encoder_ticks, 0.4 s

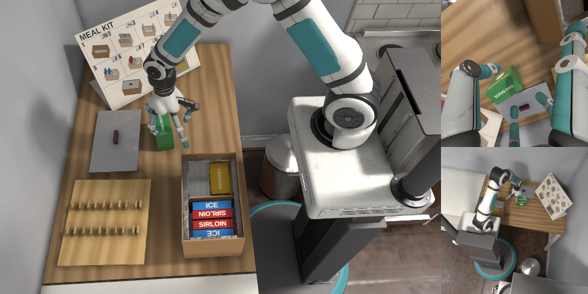R joints 23 36 111 0 34 -32, 507 -190 171, -2 1 -100, 99 16 -2, 87, tips 0 -52 147, 110 -36 132, 30 41 146, -31 41 146, -109 -35 133. Torso joints 892. Base. Camera 421 544 1112, -6 -56 -83, -100 6 3
2310,2457,3315,2044,2434,1682,87,0,-52,147,110,-36,132,30,41,146,-31,41,146,-109,-35,133,892,0,0,2048

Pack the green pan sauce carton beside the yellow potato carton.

2354,2557,3186,2050,2448,1607,87,0,-52,147,114,-37,128,30,42,146,-31,42,146,-113,-36,129,892,0,0,2048
